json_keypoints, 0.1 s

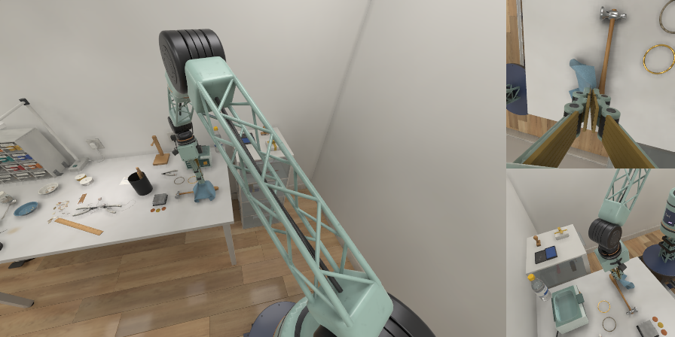R 794 366 115, -21 -10 -97, 98 -1 -21, 2. Camera 62 194 829, 73 -14 -67, -19 -98 0
{"arm": {"points": [819.0, 378.7, 231.9, 783.6, 366.6, 117.4, 804.6, 366.3, 112.9]}}

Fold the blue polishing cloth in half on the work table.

{"arm": {"points": [850.1, 369.3, 209.7, 808.4, 363.9, 96.8, 827.7, 363.8, 91.5]}}
